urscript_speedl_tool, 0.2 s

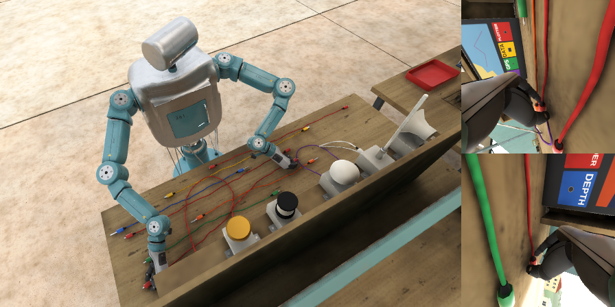R -368 982 122, -60 62 -50, 64 0 -77, 14, tips 15 26 124, 15 67 126, 7 44 75. L 231 983 638, 69 61 39, -50 0 87, 13, tips 15 -27 124, 15 -67 125, 6 -43 74. Base. Camera 995, -6 81 58, 100 7 0

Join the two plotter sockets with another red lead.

speedl(in_tool([0.000, 0.000, 0.000, 0.00, 0.00, 0.00]), a=5) # right
rq_move(227) # right
set_thumb([-0.002, 0.012, 0.000]) # right
set_index([0.001, -0.022, 0.004]) # right
set_middle([0.000, 0.000, 0.000]) # right
speedl(in_tool([0.000, 0.000, 0.000, 0.00, 0.00, 0.00]), a=5) # left
rq_move(224) # left
set_thumb([0.000, -0.013, 0.000]) # left
set_index([0.001, 0.011, 0.001]) # left
set_middle([0.000, 0.000, 0.000]) # left
set_base([0.000, 0.000, 0.00])
